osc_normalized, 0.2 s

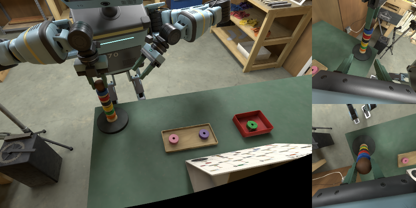R 422 -136 248, 0 0 -100, 21 98 0, 38. L 394 36 241, 14 -78 -61, -99 -17 -1, 62. Camera 992 -92 709, -63 21 -75, 36 93 -3

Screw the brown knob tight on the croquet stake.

[0.000, 0.003, -0.001, 0.001, 0.000, -0.673, 0.49, 0.000, 0.000, 0.000, 0.000, 0.000, 0.000, -0.13]
